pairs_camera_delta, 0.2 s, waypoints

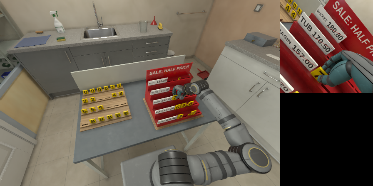R 241 19 754, -2 65 76, -34 -72 60, 15, tips 13 26 105, 17 53 105, 3 53 106. Base. Head -17 46. Camera 703, 0 -70 -72

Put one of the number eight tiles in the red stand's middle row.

position x=-2 y=-11 z=-13 grip=+2 thumb thumb_x=+0 thumb_y=-2 thumb_z=+0 index index_x=+0 index_y=+1 index_z=+0 middle middle_x=+0 middle_y=+1 middle_z=+0 | head pan=-0.1 tilt=+0.0
